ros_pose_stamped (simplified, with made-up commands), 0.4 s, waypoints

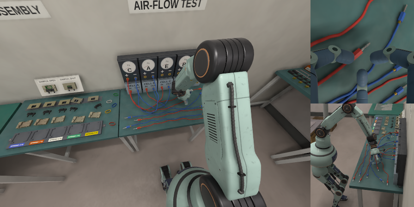R 523 -139 50, 29 -52 -80, -69 -70 20, 27, tips 0 -22 132, 18 11 132, -19 11 133. Base. Head -10 54. Camera 46 197 693, 58 -10 -81, -17 -98 0
pose: {position: {x: 0.5230, y: -0.1395, z: 0.0503}, orientation: {x: 0.889, y: -0.333, z: 0.240, w: 0.202}}
gripper: {position: 0.0271}
thumb: {thumb_x: 0.0000, thumb_y: -0.0218, thumb_z: 0.1324}
index: {index_x: 0.0184, index_y: 0.0108, index_z: 0.1323}
middle: {middle_x: -0.0187, middle_y: 0.0107, middle_z: 0.1326}
base: {forward: 0.0000, left: 0.0000, turn_left: 0.000}
head: {pan: -0.175, tilt: 0.943}

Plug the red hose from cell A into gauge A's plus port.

pose: {position: {x: 0.5369, y: -0.1332, z: 0.0477}, orientation: {x: 0.886, y: -0.329, z: 0.209, w: 0.249}}
thumb: {thumb_x: 0.0000, thumb_y: -0.0219, thumb_z: 0.1324}
index: {index_x: 0.0186, index_y: 0.0111, index_z: 0.1321}
middle: {middle_x: -0.0182, middle_y: 0.0112, middle_z: 0.1320}
base: {forward: 0.0005, left: 0.0000, turn_left: 0.000}
head: {pan: -0.177, tilt: 0.940}
